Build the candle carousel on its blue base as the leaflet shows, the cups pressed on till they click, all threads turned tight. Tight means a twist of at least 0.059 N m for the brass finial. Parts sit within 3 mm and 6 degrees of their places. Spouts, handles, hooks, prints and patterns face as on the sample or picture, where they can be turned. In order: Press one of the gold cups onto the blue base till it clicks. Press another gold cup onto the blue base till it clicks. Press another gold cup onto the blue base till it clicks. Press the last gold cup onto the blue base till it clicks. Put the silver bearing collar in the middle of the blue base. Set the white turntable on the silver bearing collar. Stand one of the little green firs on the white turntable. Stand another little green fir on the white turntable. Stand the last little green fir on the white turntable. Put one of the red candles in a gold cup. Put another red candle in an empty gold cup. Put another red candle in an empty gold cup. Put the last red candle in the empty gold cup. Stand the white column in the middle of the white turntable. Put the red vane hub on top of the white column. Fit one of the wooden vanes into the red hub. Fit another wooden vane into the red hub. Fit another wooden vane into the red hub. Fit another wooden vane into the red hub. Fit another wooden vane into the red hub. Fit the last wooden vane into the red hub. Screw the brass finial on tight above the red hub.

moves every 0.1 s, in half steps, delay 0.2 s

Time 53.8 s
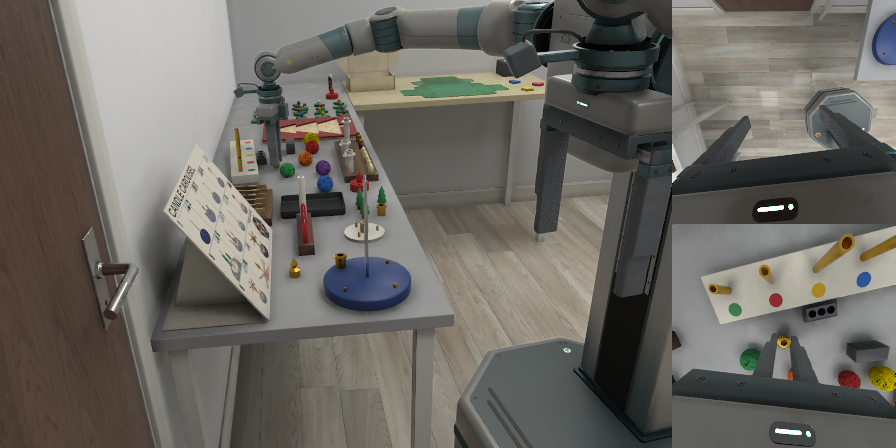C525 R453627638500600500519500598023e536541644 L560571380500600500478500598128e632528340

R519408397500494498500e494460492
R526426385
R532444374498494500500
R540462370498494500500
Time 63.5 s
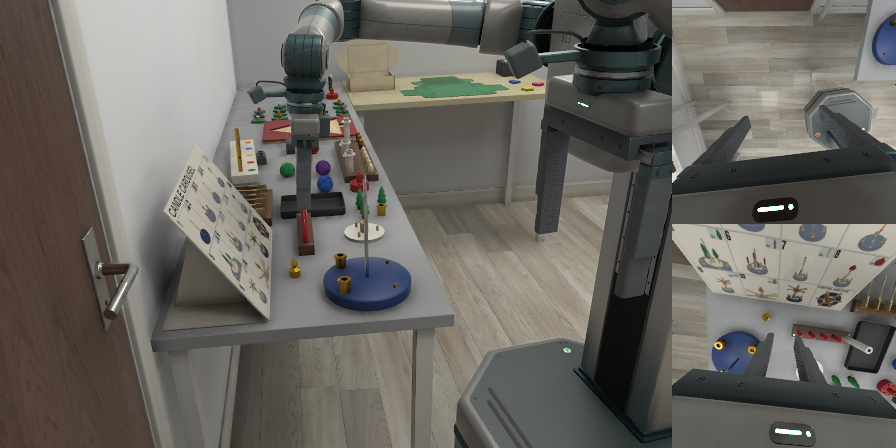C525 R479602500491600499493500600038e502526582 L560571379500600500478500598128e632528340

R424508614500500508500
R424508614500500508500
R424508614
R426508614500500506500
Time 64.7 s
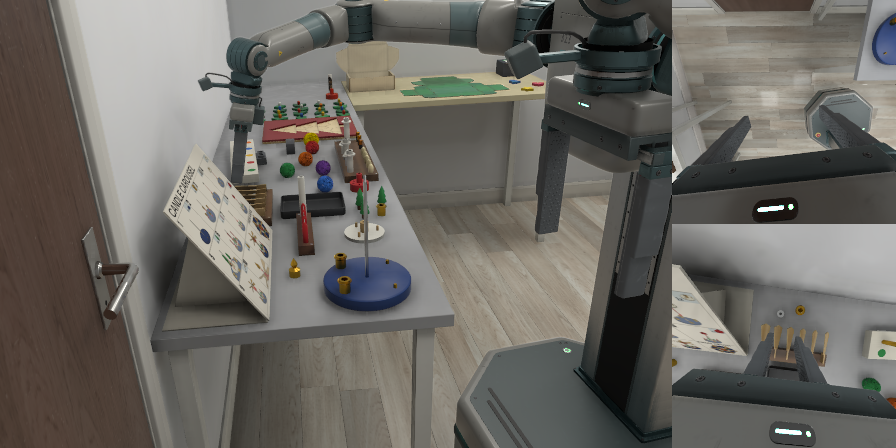C525 R438610556480598498493500600038e513532615 L561571379500600500478500598128e632528340

R433554513
R456542506500500506500
R478534503
R492520500
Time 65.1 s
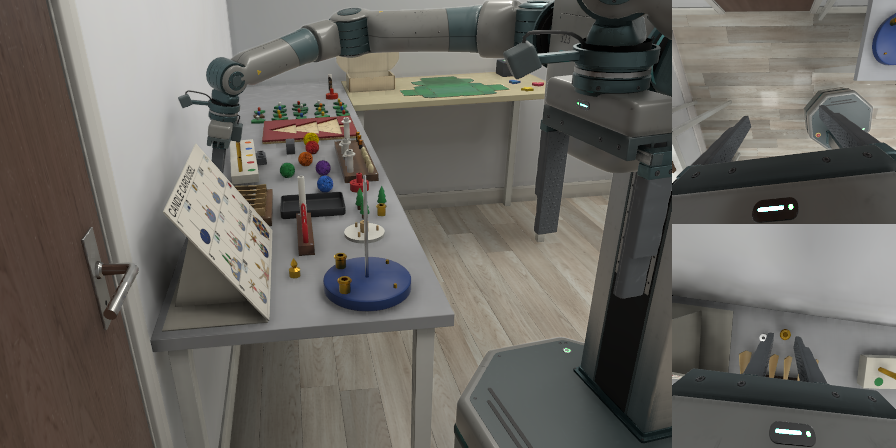C525 R424620561477597498493500600038e510538609 L560571379500600500478500598128e632528340

hold
hold
hold
hold
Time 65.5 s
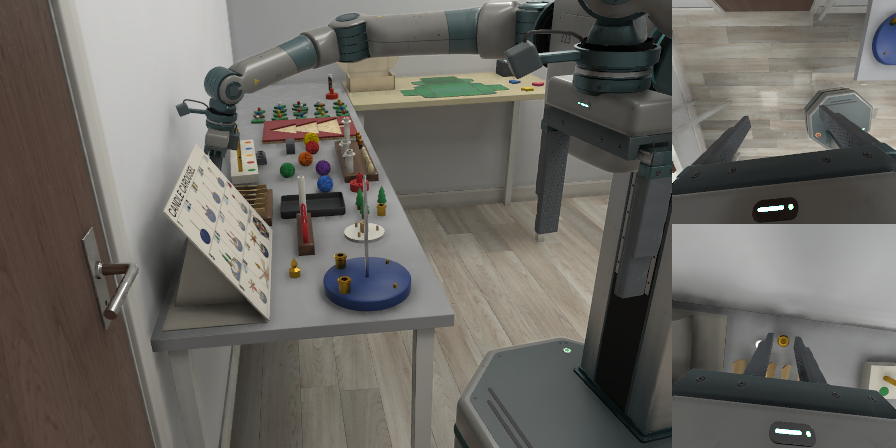C525 R422624561476597498493500600038e509541607 L560571379500600500478500598128e632528340

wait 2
R502514500500502500500
R502528502
R502538502
R502532502
R502520500
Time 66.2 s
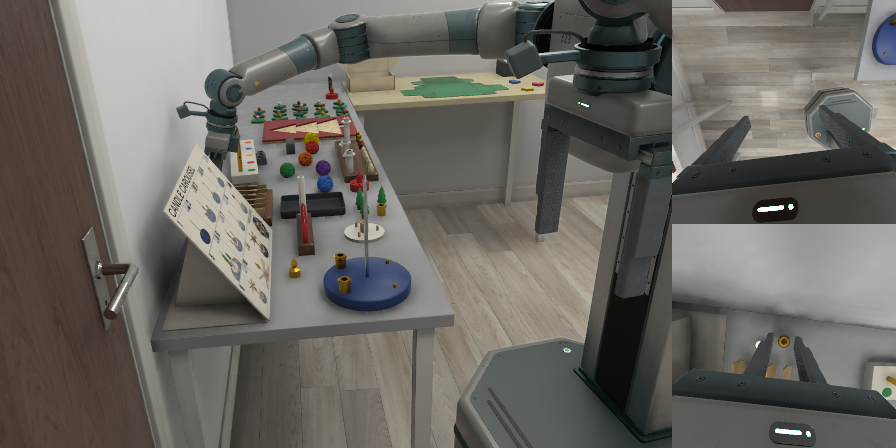C525 R422626561476597499493500600038e509542606 L561571379500600500478500598128e632528340

R502508500
hold
R502498500500500500462
R502498502
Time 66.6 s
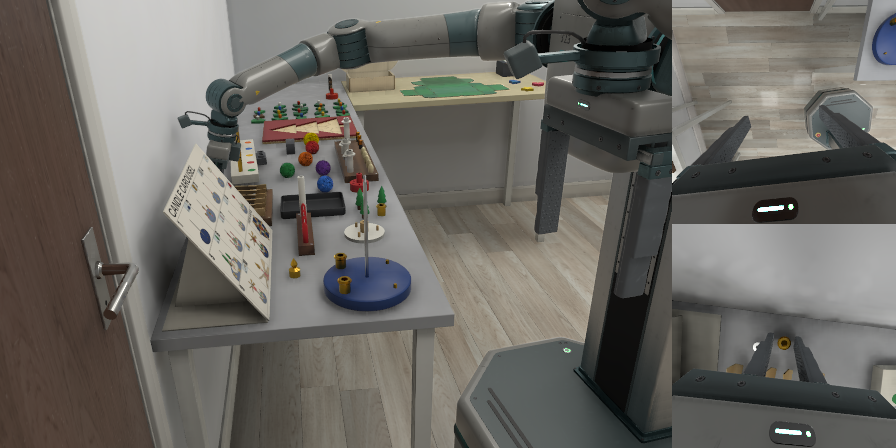C525 R422630561476597499494500600038e508545606 L560571379500600500478500598128e632528340

hold
hold
hold
hold
R508478496
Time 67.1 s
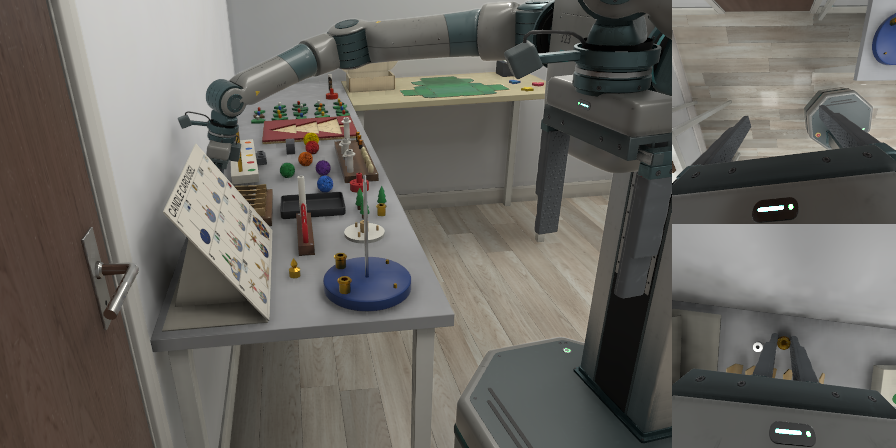C525 R422630561476597499494500600023e508545606 L560571379500600500478500598128e632528340

R517454489
R535426474
R552410461
R564398453
R570396448
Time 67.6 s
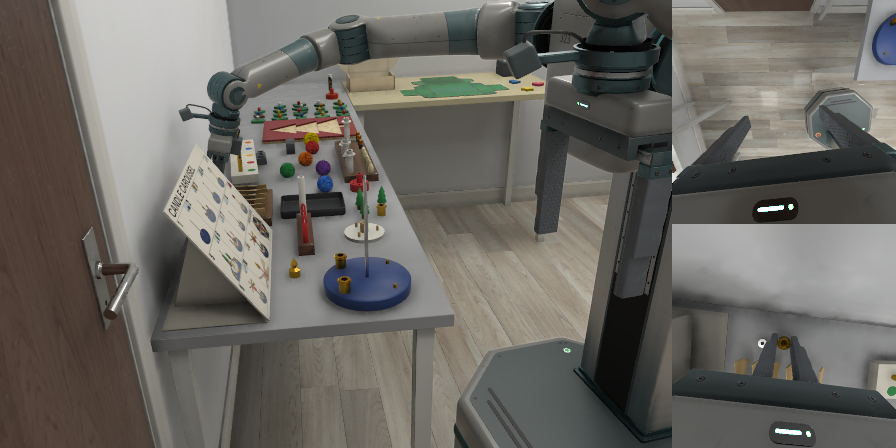C525 R424624559476597499494500600023e509541608 L560571379500600500478500598128e632528340

R571394446e509440512
R573398444
R579406438
R589422432
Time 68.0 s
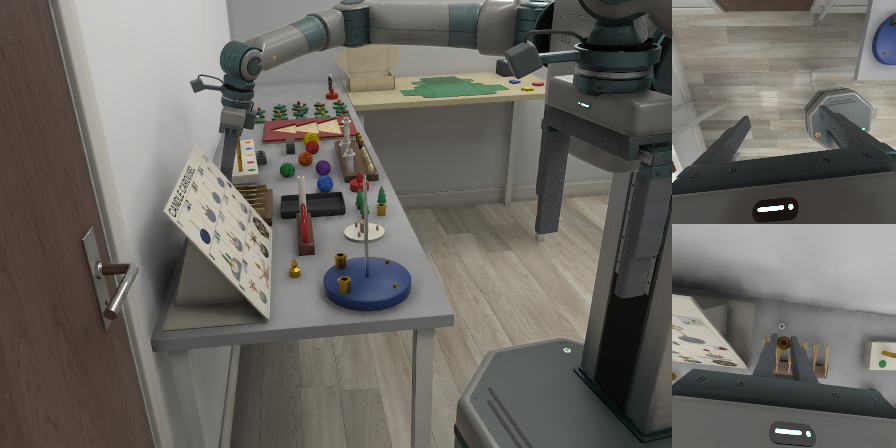C525 R435607550475597499494500600023e511532612 L561571379500600500478500598128e632528340

R596446425
R602468421
R606490419
R608502417e486486465
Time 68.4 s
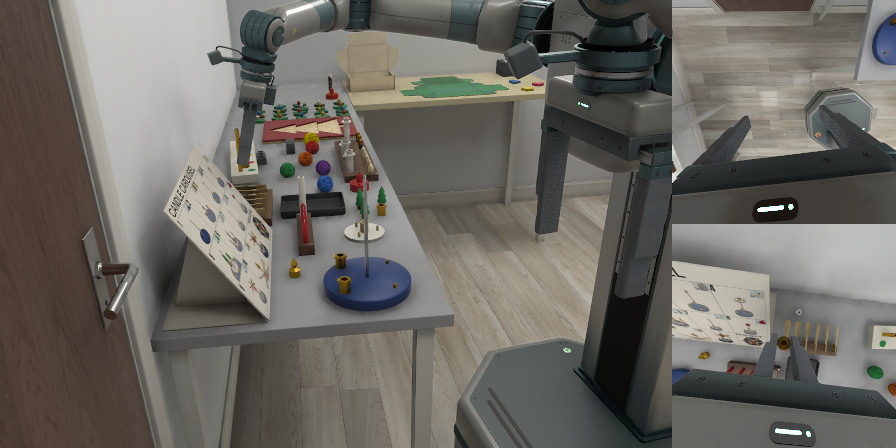C525 R449593539475597499494499600023e511524611 L561571379500600500478500598128e632528340

R608510415498500500500
R608514415
R608516417
R608518417
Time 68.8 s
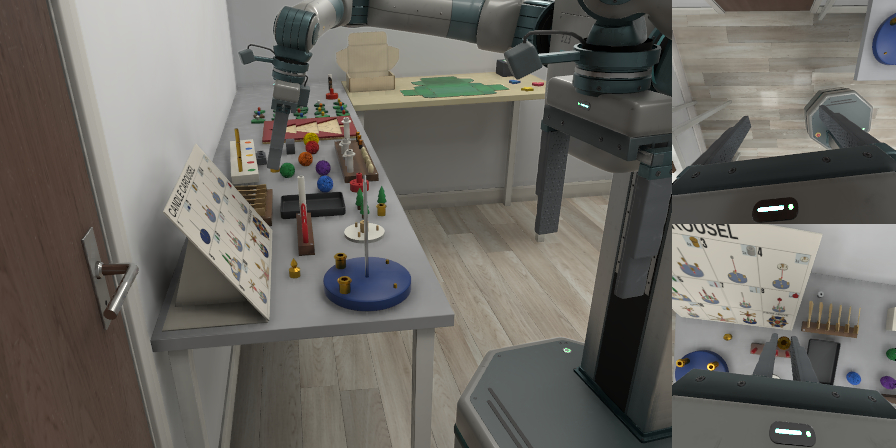C525 R466593524475597499494500600023e509521606 L560571379500600500478500598128e632528340

R606522419
R606528419
R602538421e477512407
R600550423
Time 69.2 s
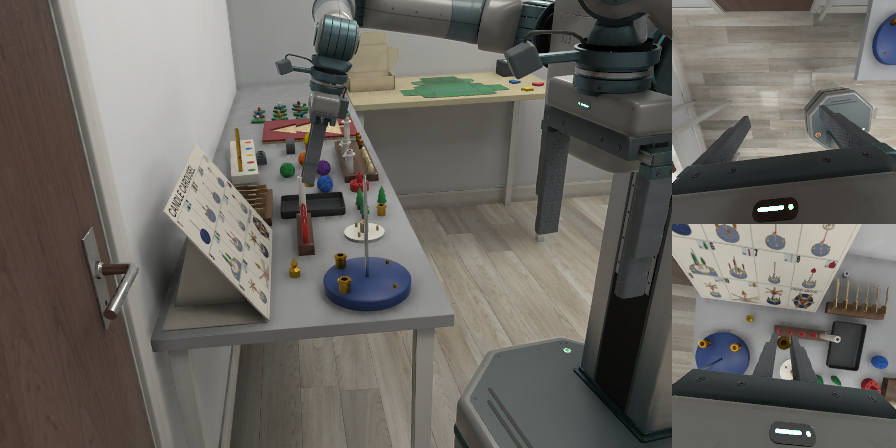C525 R485596509475597499494500600023e505521595 L560571379500600500478500598128e632528340

R596562425
R593568429
R587568434
R579566440
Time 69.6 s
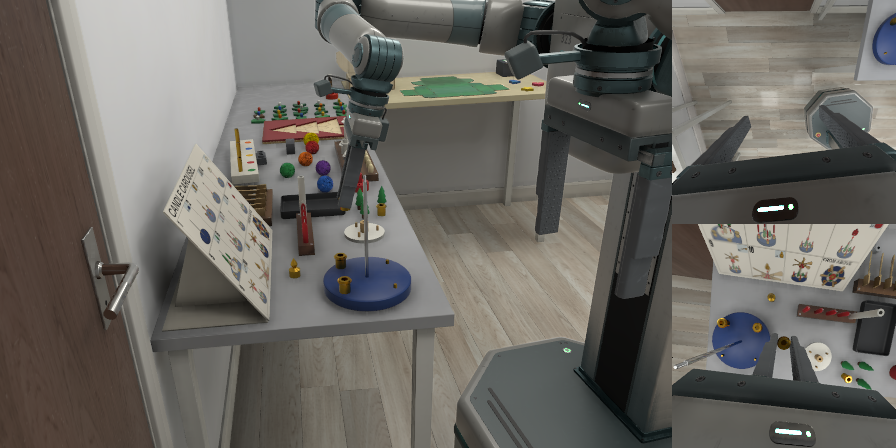C525 R501604495475597499494500600023e501524578 L561571379500600500478500598128e632528340

R562556453
R542542466
R525528483
R512518493
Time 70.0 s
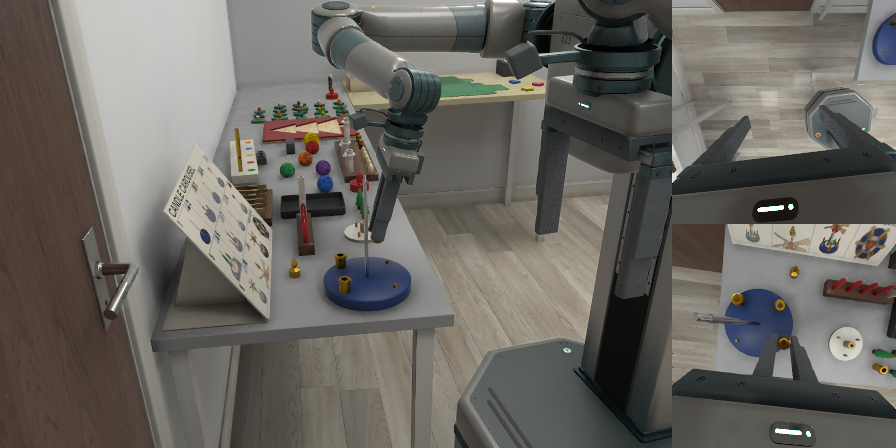C525 R515615484475597499494500600023e500533562 L561571379500600500478500598128e632528340

R506512500
R504508500
R502506500
hold
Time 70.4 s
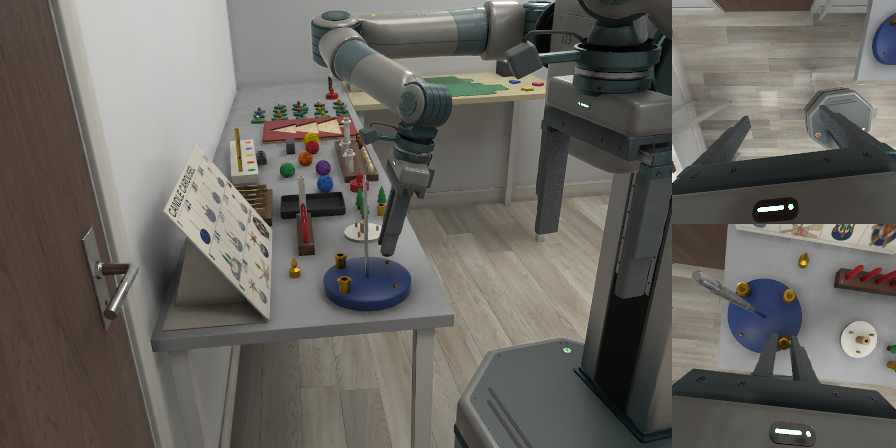C525 R518620482475597499494500600023e500536558 L560571379500600500478500598128e632528340

hold
hold
R500500502500498498500
R500504500
R500508500
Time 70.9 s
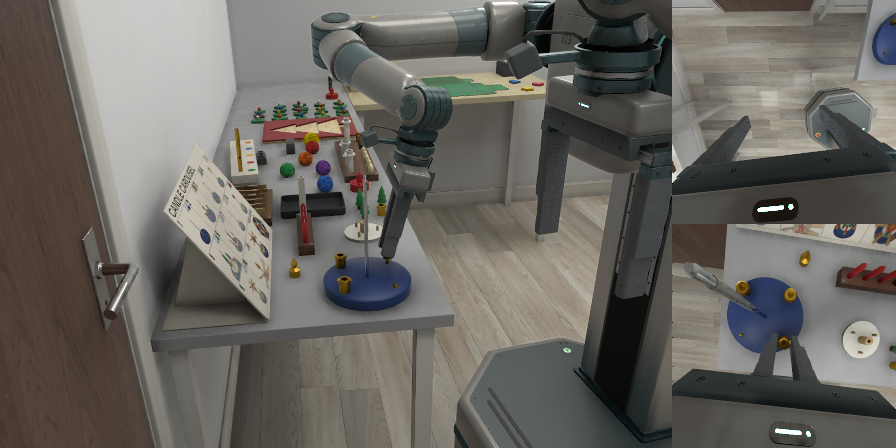C525 R518621482475597498494500600023e500537558 L560571379500600500478500598128e632528340

R500510502
R500510502
R502510502
hold
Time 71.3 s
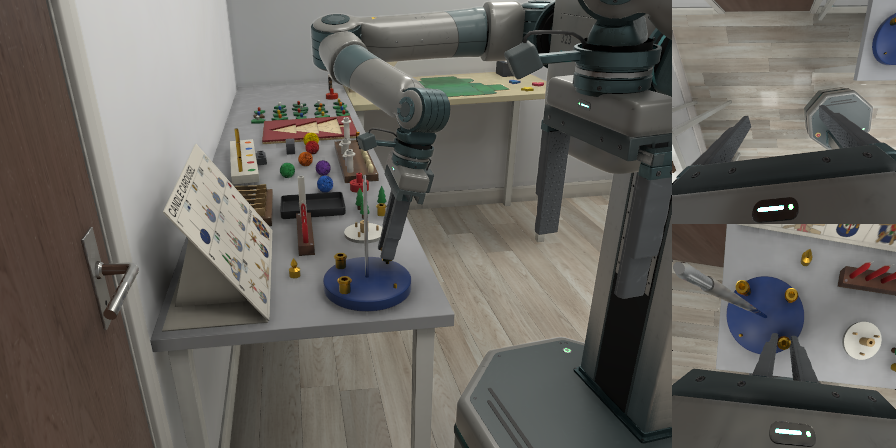C525 R518622481476597498493500600023e500538558 L560571379500600500478500598128e632528340

hold
hold
R500502502
R500498504
R500496504
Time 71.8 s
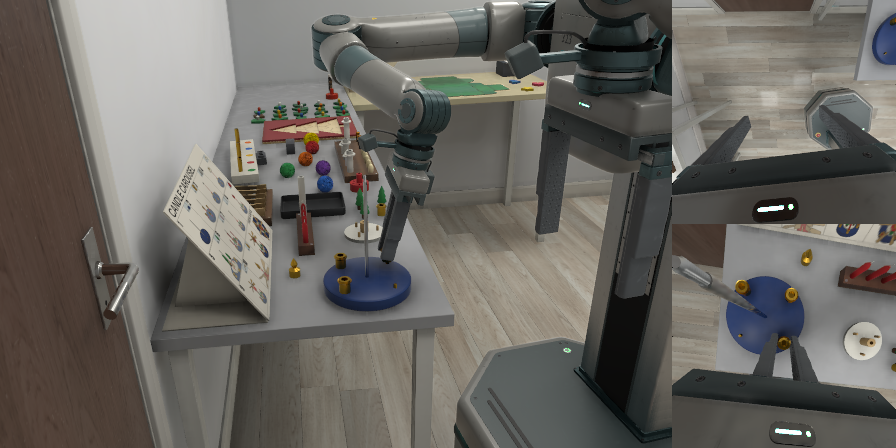C525 R518622481476597498493500600023e500538558 L561571379500600500478500598128e632528340

hold
R502502504
R502508504
R502510504
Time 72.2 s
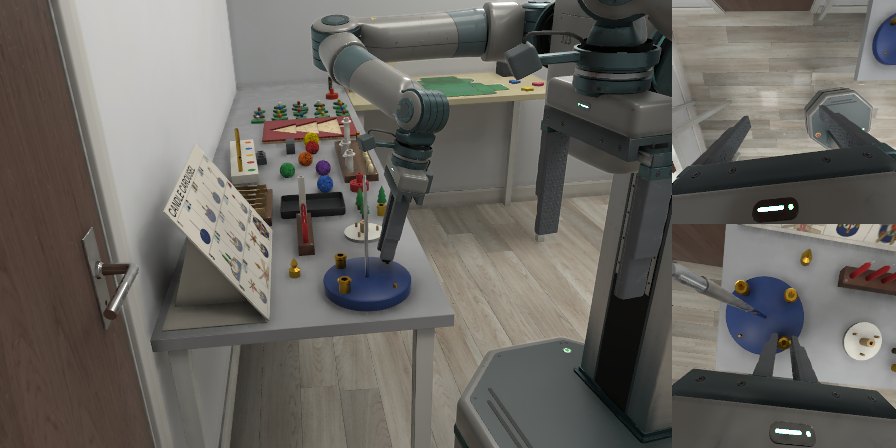C525 R517622482476597498493500600023e500538559 L560571379500600500478500598128e632528340

hold
hold
hold
R500508502
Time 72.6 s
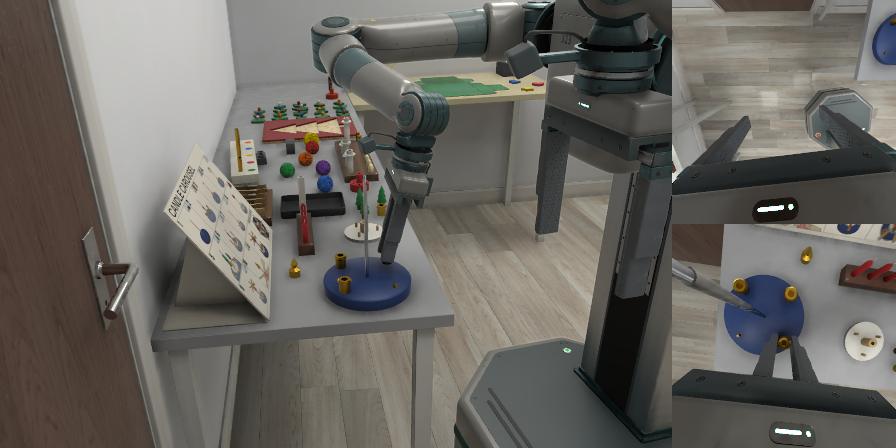C525 R518624482476597498493500600023e500539559 L561571379500600500478500598128e632528340

R498520502
R498528502
R496536502
R494538502
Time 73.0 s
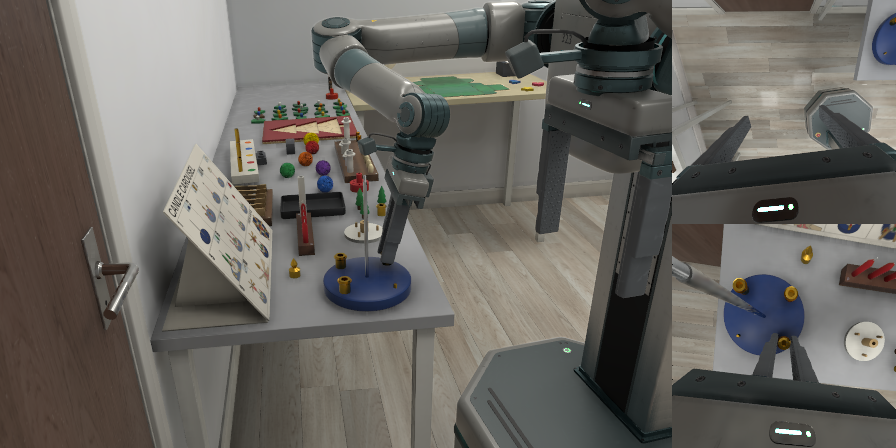C525 R518624482476597498493500600023e500539559 L561571379500600500478500598128e632528340

hold
hold
hold
hold
